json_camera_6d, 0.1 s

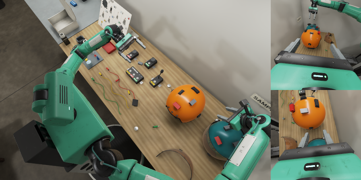R 443 115 868, -27 -12 96, 78 -61 15, 51. L 8 -208 1006, 71 69 -15, -71 70 -14, 110. Base. Camera 1205, -12 -45 -89
{"right": {"position": [0.443, 0.115, 0.868], "rotation": [-0.565, -0.784, -0.256, 0.779, -0.610, 0.147], "gripper": 0.051}, "left": {"position": [0.008, -0.208, 1.006], "rotation": [-0.011, -0.203, -0.979, -0.706, 0.695, -0.136], "gripper": 0.110}, "base": [0.000, 0.000, 0.000]}

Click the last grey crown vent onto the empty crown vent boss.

{"right": {"position": [0.443, 0.115, 0.868], "rotation": [-0.566, -0.784, -0.256, 0.779, -0.610, 0.147], "gripper": 0.051}, "left": {"position": [0.048, -0.218, 1.099], "rotation": [0.134, -0.204, -0.970, -0.648, 0.722, -0.242], "gripper": 0.110}, "base": [0.000, 0.000, 0.000]}
